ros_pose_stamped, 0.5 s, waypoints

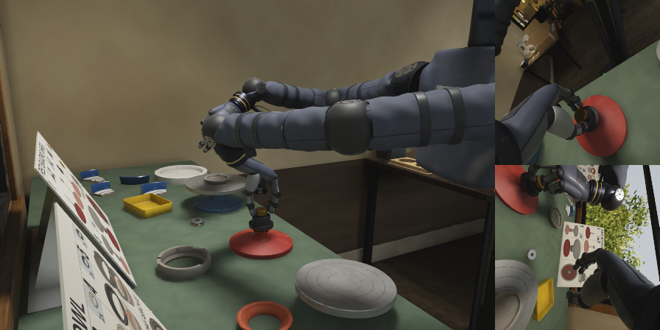R 620 -337 209, 65 -13 -75, 28 96 7, 44, tips 15 17 124, 24 76 125, 6 76 125, -10 41 65, -22 39 59. L 499 -107 97, 0 0 -100, 91 41 0, 30, tips 15 -25 125, 24 -70 126, 6 -70 126, -10 -40 66, -22 -39 59. Base. Camera 644 800 434, -12 -96 -24, -99 12 0
right_pose: {position: {x: 0.6198, y: -0.3375, z: 0.2089}, orientation: {x: 0.144, y: 0.923, z: -0.018, w: 0.356}}
right_gripper: {position: 0.0436}
right_thumb: {thumb_x: 0.0148, thumb_y: 0.0173, thumb_z: 0.1242}
right_index: {index_x: 0.0243, index_y: 0.0759, index_z: 0.1249}
right_middle: {middle_x: 0.0064, middle_y: 0.0759, middle_z: 0.1254}
right_ring: {ring_x: -0.0100, ring_y: 0.0406, ring_z: 0.0654}
right_little: {little_x: -0.0217, little_y: 0.0394, little_z: 0.0594}
left_pose: {position: {x: 0.4995, y: -0.1068, z: 0.0966}, orientation: {x: 0.542, y: 0.840, z: -0.001, w: 0.002}}
left_gripper: {position: 0.0302}
left_thumb: {thumb_x: 0.0153, thumb_y: -0.0245, thumb_z: 0.1248}
left_index: {index_x: 0.0240, index_y: -0.0699, index_z: 0.1260}
left_middle: {middle_x: 0.0062, middle_y: -0.0696, middle_z: 0.1255}
left_ring: {ring_x: -0.0099, ring_y: -0.0401, ring_z: 0.0658}
left_little: {little_x: -0.0216, little_y: -0.0394, little_z: 0.0592}
base: {forward: 0.0000, left: 0.0000, turn_left: 0.000}

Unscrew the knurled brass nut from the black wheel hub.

right_pose: {position: {x: 0.6199, y: -0.3373, z: 0.2082}, orientation: {x: 0.142, y: 0.923, z: -0.019, w: 0.357}}
right_gripper: {position: 0.0435}
right_thumb: {thumb_x: 0.0148, thumb_y: 0.0178, thumb_z: 0.1237}
right_index: {index_x: 0.0243, index_y: 0.0766, index_z: 0.1249}
right_middle: {middle_x: 0.0064, middle_y: 0.0758, middle_z: 0.1254}
right_ring: {ring_x: -0.0100, ring_y: 0.0406, ring_z: 0.0652}
right_little: {little_x: -0.0214, little_y: 0.0394, little_z: 0.0587}
left_pose: {position: {x: 0.4994, y: -0.1065, z: 0.0971}, orientation: {x: 0.538, y: 0.843, z: 0.000, w: 0.003}}
left_gripper: {position: 0.0045}
left_thumb: {thumb_x: 0.0227, thumb_y: -0.0785, thumb_z: 0.0924}
left_index: {index_x: 0.0204, index_y: -0.0396, index_z: 0.1132}
left_middle: {middle_x: 0.0052, middle_y: -0.0423, middle_z: 0.1116}
left_ring: {ring_x: -0.0099, ring_y: -0.0401, ring_z: 0.0628}
left_little: {little_x: -0.0206, little_y: -0.0394, little_z: 0.0562}
